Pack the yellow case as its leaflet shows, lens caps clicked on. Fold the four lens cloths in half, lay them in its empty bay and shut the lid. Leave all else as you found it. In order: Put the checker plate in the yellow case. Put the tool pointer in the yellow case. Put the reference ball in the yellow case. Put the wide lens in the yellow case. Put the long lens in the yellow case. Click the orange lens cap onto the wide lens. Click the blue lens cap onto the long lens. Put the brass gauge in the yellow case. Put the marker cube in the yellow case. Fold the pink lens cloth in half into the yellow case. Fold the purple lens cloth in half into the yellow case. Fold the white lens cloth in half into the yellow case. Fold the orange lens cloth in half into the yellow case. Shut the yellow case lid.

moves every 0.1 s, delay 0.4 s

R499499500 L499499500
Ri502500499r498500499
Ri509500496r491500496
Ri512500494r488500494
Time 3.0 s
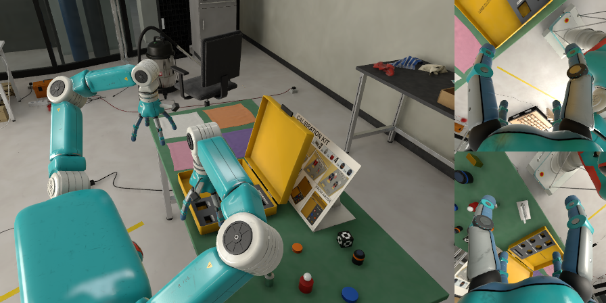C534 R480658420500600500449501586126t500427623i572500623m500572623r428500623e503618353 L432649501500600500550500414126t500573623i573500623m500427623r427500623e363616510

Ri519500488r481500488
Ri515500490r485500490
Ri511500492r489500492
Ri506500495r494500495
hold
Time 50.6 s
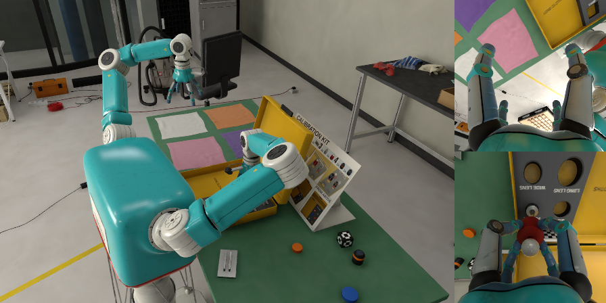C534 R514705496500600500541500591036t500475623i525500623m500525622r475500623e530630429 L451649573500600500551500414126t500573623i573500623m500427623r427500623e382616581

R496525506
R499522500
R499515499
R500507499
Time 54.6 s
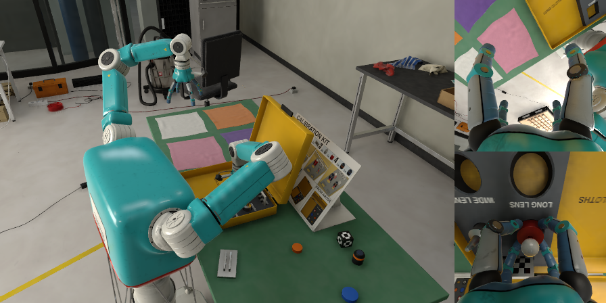C534 R505727513500600500541500591038t500475623i525500624m500526623r474500623e525643450 L451649573500600500551500414126t500573623i573500623m500427623r427500623e382616581

Ri507500499
hold
Ri500500499r498500500
Ri498500500
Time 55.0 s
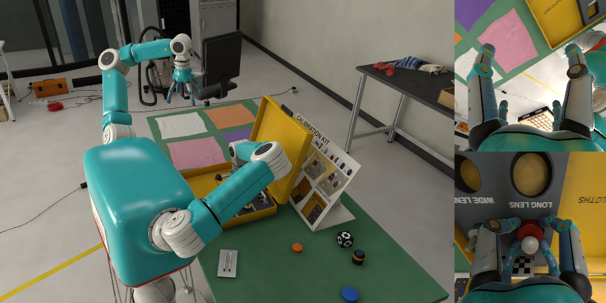C534 R505727513500600500541500591047t500470623i530500623m500530623r470500623e525643450 L451649573500600500551500414126t500573623i573500623m500427623r427500623e382616581

Ri497500501
hold
hold
R499492499i499500500
R499485499t500499500r501500500
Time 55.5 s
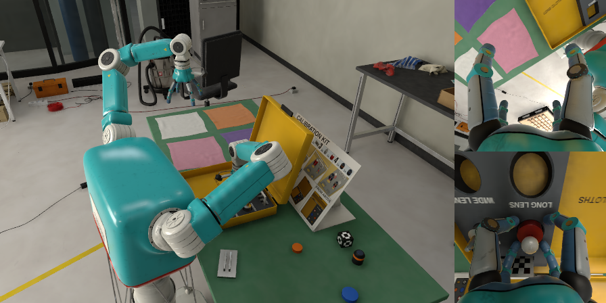C534 R505727513500600500541500591052t500468623i535500623m500533623r467500623e525643450 L451649573500600500551500414126t500573623i573500623m500427623r427500623e382616581

R500477500
R500471499t500499500i501500500m500501500r501500500
R503465494r499500500
R506463488500499500500t500499500m500502500e502479482
R513472477500496500500m500501500e507481473
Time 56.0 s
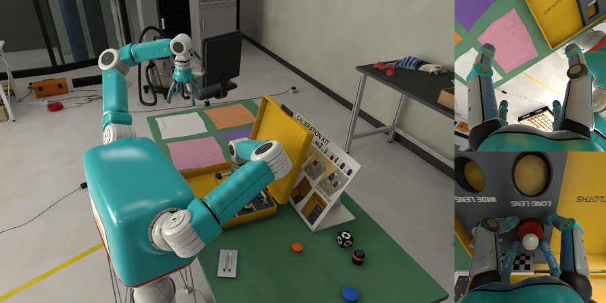C534 R505725512500600500541500591052t500467623i533500623m500533623r466500623e525642449 L451649573500600500551500414126t500573623i573500623m500427623r427500623e382616581

R518484468500494500500t500499500i501500500m500501500
R522493463500493500500
R523496462500493500500t500499500i501500500m500501500r499500500
R522498461499493500500
